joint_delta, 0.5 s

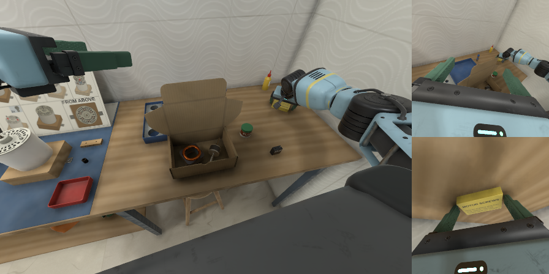R joints 102 43 -93 38 69 -55 -127, 679 -593 839, 34 -37 -87, 74 67 1, 101. L joints 88 30 -27 131 -121 79 30, 486 74 1228, 65 -70 -29, -72 -69 4, 110. Torso joints 421. Base. Camera 181 -22 1324, 62 -18 -76, -28 -96 0

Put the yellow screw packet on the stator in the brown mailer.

R500500500500500500500490
